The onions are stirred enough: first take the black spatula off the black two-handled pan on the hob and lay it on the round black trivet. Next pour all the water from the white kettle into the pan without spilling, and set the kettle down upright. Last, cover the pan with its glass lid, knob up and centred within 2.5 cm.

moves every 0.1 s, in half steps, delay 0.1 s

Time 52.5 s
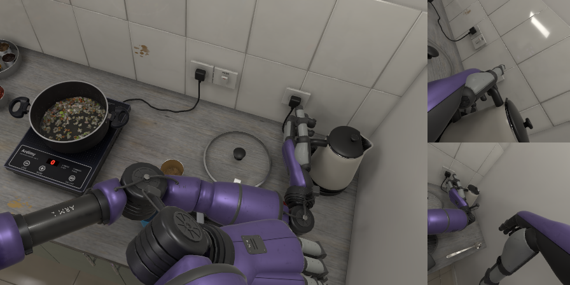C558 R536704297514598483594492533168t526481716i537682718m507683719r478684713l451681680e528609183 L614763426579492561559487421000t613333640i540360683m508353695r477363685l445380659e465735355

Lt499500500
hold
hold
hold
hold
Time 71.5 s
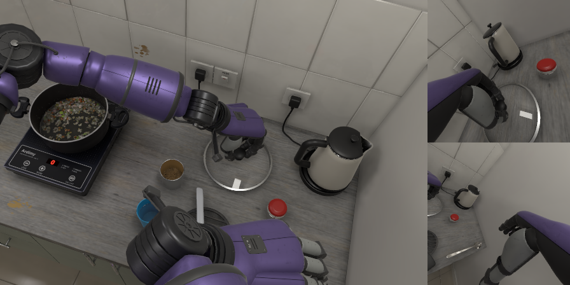C558 R536704297514598483594492533168t526481716i537682718m507683719r478684713l451681680e528609183 L543790419500600500407500462028t526449717i537393719m507396719r478399713l452396691e394673409

Li499515496m501508498
hold
hold
hold
hold
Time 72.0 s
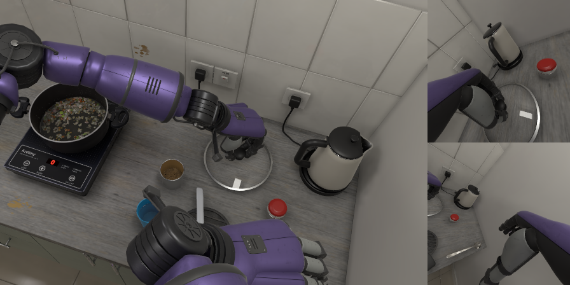C558 R537704297514598483594492533168t526481716i537682718m507683719r478684713l451681680e528609183 L543790419500600500407500462027t526448717i537393720m507397719r478400713l452397691e394673409

hold
L497494497
L497490497
hold
hold
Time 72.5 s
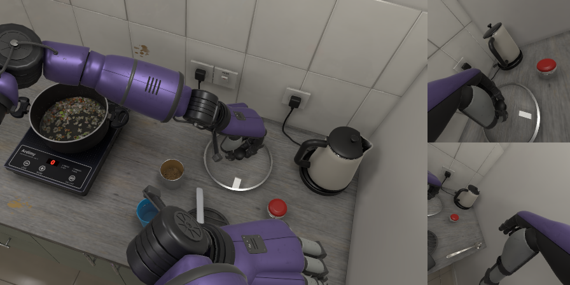C558 R537704297514598483594492533168t526481716i537682718m507683719r478684713l451681680e528609183 L543790419500600500407500462027t526448717i537393720m507397719r478400713l452397691e394673409

hold
hold
hold
hold
hold
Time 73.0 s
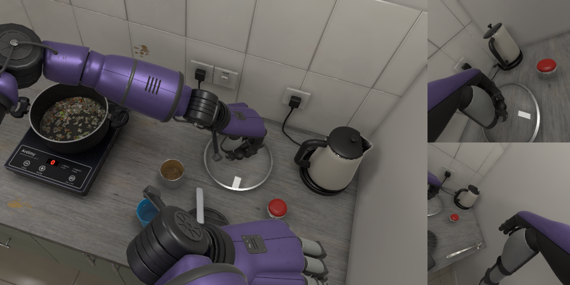C558 R537704297514598483594492533168t526481716i537682718m507683719r478684713l451681680e528609183 L543790419500600500407500462027t526448717i537393720m507398719r478400713l452397691e394673409

L497468497
L495438498
L489408500t502475493i499517494m500507496
L477394500t502473492i499517494m500507497e504468494
L456400503t501470490i499517494m501509496e484470497
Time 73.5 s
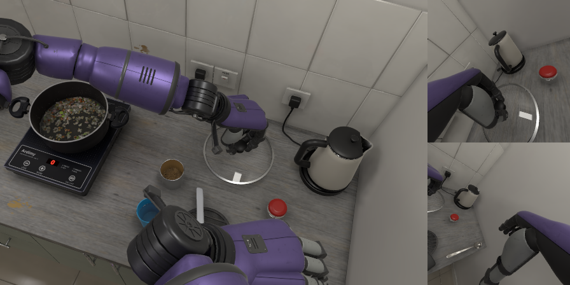C558 R537704297514598483594492533168t526481716i537682718m507683719r478684713l451681680e528609183 L542777419500600500407501462024t528447717i537396719m507398718r478400713l452397691e390670410

L435414509499498503500m501507498e462480501
L412436515m501508497e448496504
L402448516t500471491i499515495e440506505
L395458517498498505500e437512503
L395460517e439514501
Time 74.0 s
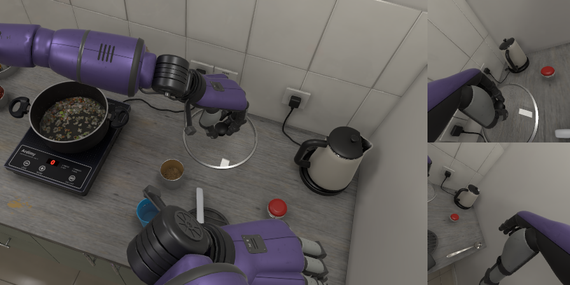C558 R536704297514598483594492533168t526481716i537682718m507683719r478684713l451681680e528609183 L523758422502600502408502461023t528446717i537397719m507396719r478400713l452397691e368666411

L395464517e442514498
L395466517496498506500e443516495
L395466517
L394466517496498508500t499472491
L394468517496496508500
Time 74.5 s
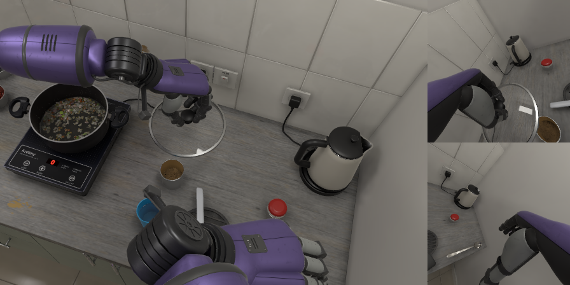C558 R536704297514598483594492533168t526481716i537682718m507683719r478684713l451681680e528609183 L495749427503600502409503458023t528446717i537397719m507396719r478400713l452397691e339676409

L393472515496492508500
L392478513496488508500
L392482513496484508500
L392484513496480508500
L392488513498478507500
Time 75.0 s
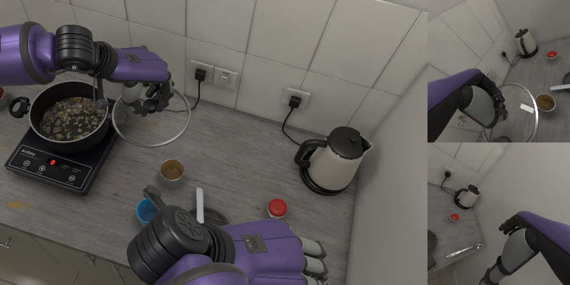C558 R536704297514598483594492533168t526481716i537682718m507683719r478684713l451681680e528609183 L467743431503600502415503447023t528446717i537397719m507396719r478400713l452397691e315693401

L391490512496478508500e470536483
L390490512496480508500t498472491e477540483
L391486516496484508500
L392486513496488508500
L392488513496490508500e478522480
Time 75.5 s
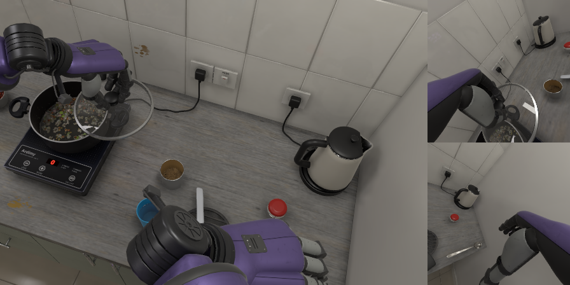C558 R536704297514598483594492533168t526481716i537682718m507683719r478684713l451681680e528609183 L438740435503600502427503432023t528446717i537397719m507396719r478400713l452397691e299713389

L392488513496490506500e484528480
L393488515496492506500e485520482
L397492514498492507500e486510484
L414504510498492507500e489508487
L434516507e493500492
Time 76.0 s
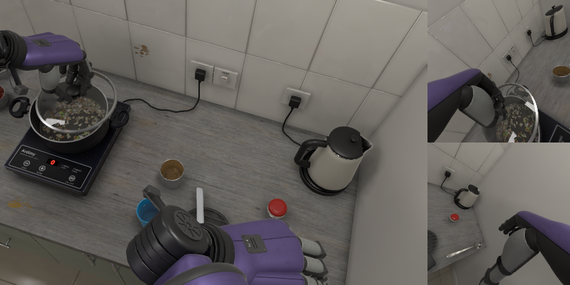C558 R536704297514597483594492533168t526481716i537682718m507683719r478684713l451681680e528609183 L410739439502600502433503426023t527446717i537397719m507396719r478400713l452397691e288729376

L455528506498498505500e495494498
L472534504498498505500e499490504
L487520500e505484515
L495504498
hold
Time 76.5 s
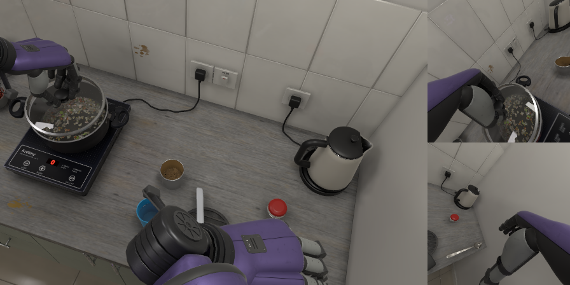C558 R536704297514598483594492533168t526481716i537682718m507683719r478684713l451681680e528609183 L402746440501600500435500424023t527446717i537397719m507396719r478400713l452397691e283736368

hold
Lt497472491
hold
L497496499
hold
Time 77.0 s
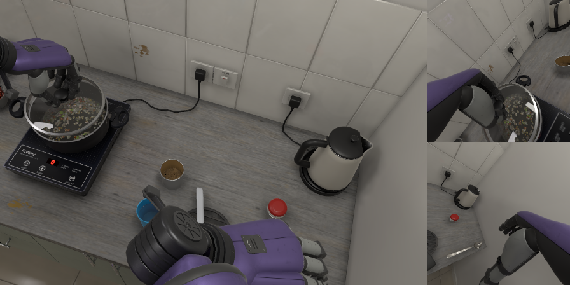C558 R536704297514598483594492533168t526481716i537682718m507683719r478684713l451681680e528609183 L401746440500600500435500424023t527446717i537397719m507396719r478400713l452397691e283735368

L497496499
hold
hold
hold
hold
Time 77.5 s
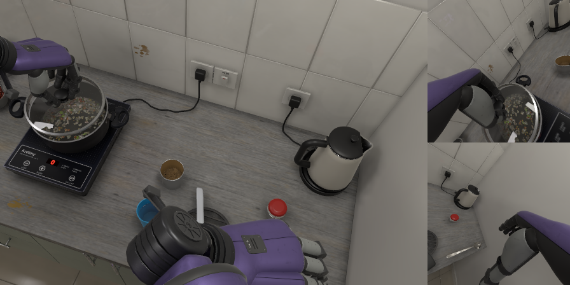C558 R536704297514598483594492533168t526481716i537682718m507683719r478684713l451681680e528609183 L401746440500600500435500424023t526446717i537397719m507396719r478400713l452397691e283735368

hold
hold
hold
hold
hold
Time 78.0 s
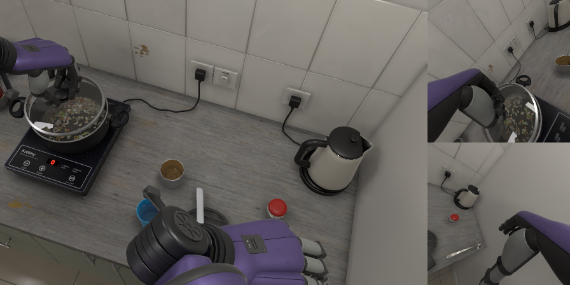C558 R536704297514598483594492533168t526481716i537682718m507683719r478684713l451681680e528609183 L401746440500600500435500424023t526446717i537397719m507396719r478400713l452397691e283735368

L499498498
L499508496499500498500
L500518494
L500520494499500496500
L499516496e509496512
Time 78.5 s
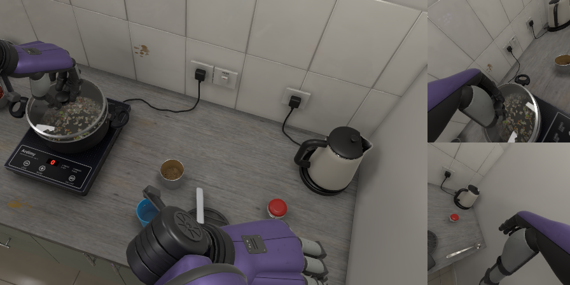C558 R536704297514598483594492533168t526481716i537682718m507683719r478684713l451681680e528609183 L402749440500600500435500424023t526446717i537397719m507396719r478400713l452397691e282736367

L497514497e512494515
L499512496e510490516
hold
hold
L497496499
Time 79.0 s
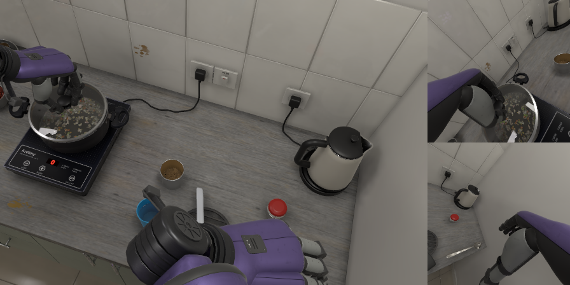C558 R536704297514598483594492533168t526481716i537682718m507683719r478684713l451681680e528609183 L402753439501600499435500424023t526446717i537397719m507396719r478400713l452397691e281738364

hold
hold
L497498497t499477493i499512496m501508497
Lt499491498i499505499m500503499
Lt500501500i500499500m500499500r500499500l500499500
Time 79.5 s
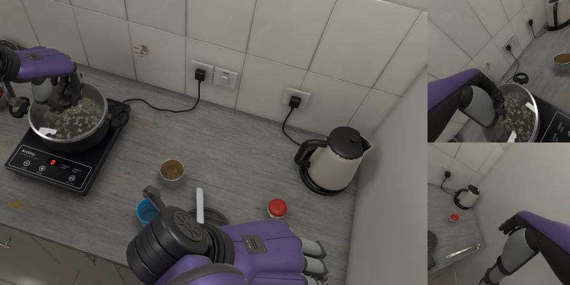C558 R537704297514598483594492533168t526481716i537682718m507683719r478684713l451681680e528609183 L402754439501600500435500424023t526446717i538397719m507396718r478400713l452397691e281738364

Lt500502500i500498500m500498500r500498500l500498500
Lt500503500i500497500m500496501r500496500l500496500
Lt500503500i500496500m500496500r500495500l500495500
Lt500510500i500486500m500489500r500482500l499482500
Lt500517500i499482499m501477499r500474500l500478500
